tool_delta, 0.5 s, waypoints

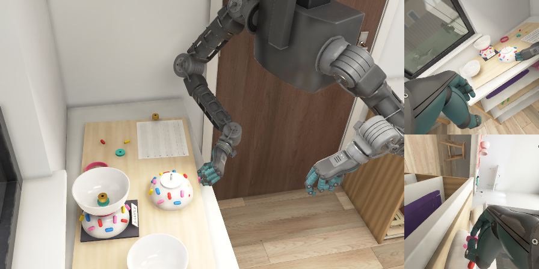R 35 1125 1119, -82 48 -31, 28 -12 -95, 0, tips 17 34 106, 18 56 108, 7 43 72, -10 41 65. L 373 871 853, 0 100 0, 98 0 21, 40, tips 15 -19 125, 23 -74 125, 6 -74 125, -10 -40 66. Base. Camera 1183, 3 63 78, 100 -4 0

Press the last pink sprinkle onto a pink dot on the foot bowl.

R502500504499536501499t500501499i500499499m500500500r500500500 L500500500500500500499t500500499i500500500m500500500r500500500 B500500500
